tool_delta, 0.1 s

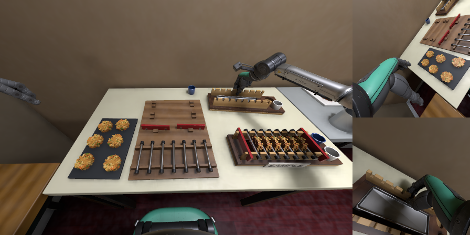R 326 369 522, -2 100 2, 12 -2 99, 3, tips 15 36 124, 26 54 126, 6 55 125, -10 43 56, -22 42 51. L -403 203 190, 1 100 0, -41 0 -91, 96, tips 15 12 123, 21 -106 124, 4 -106 125, -13 -107 122, -28 -104 102. Base. Camera 423, 0 74 67, 100 0 0

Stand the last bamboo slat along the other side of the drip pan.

R500499502500500500501t500500500i500502499m501502500r500500500l501500500 L500500500 B500500500
